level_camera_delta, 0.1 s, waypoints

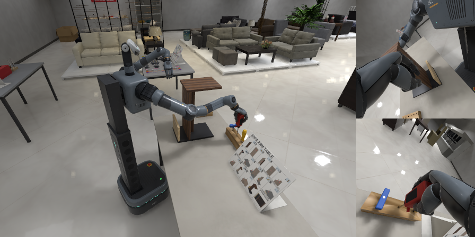R 487 842 1232, 2 100 3, 100 -2 -2, 34, tips 2 23 121, 26 69 124, 6 77 125, -14 67 122. L -102 602 1577, 3 99 -12, -30 12 95, 10, tips 17 -34 123, 25 -60 124, 6 -60 125, -14 -61 120. Base. Camera 1799, -1 56 83, 100 1 0

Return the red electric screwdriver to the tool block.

R500501501500500500485t515545481i498475490m500479492r500500500 L499500500499499500501t500500500i500501500m500501500r501500500 B500500500
